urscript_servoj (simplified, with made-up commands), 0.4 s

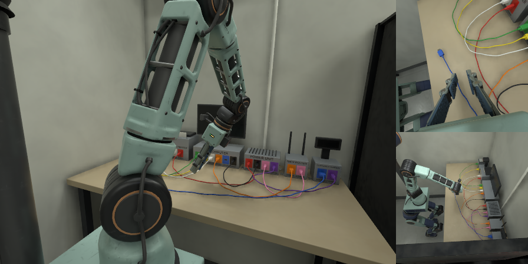R joints 47 15 39 117 24 57 -109, 431 49 97, 3 49 -87, 100 -7 0, 29. Torso joints 264. Base. Camera -218 -215 363, 91 37 -19, 38 -92 2
servoj([0.8155, 0.2576, 0.6750, 2.0398, 0.4183, 0.9897, -1.9028])
rq_move(202)
set_torso([0.264])
set_base([0.000, 0.000, 0.0000])

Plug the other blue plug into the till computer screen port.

servoj([0.6985, 0.2359, 0.7787, 2.1321, 0.4387, 0.9471, -1.9474])
set_base([0.000, 0.000, 0.0002])
